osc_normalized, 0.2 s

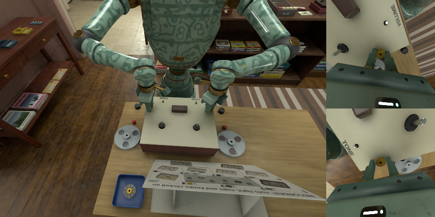R 458 -123 119, 1 0 -100, 100 -8 1, 33. L 456 150 119, 1 0 -100, -73 68 -1, 24. Base. Camera 877 -10 671, -59 -7 -80, -9 100 -3

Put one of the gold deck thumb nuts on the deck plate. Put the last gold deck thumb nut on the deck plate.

[0.000, 0.002, 0.001, -0.004, 0.003, 0.665, 0.40, 0.000, 0.005, -0.001, 0.009, -0.003, -0.672, 0.67, 0.000, 0.000, 0.000]
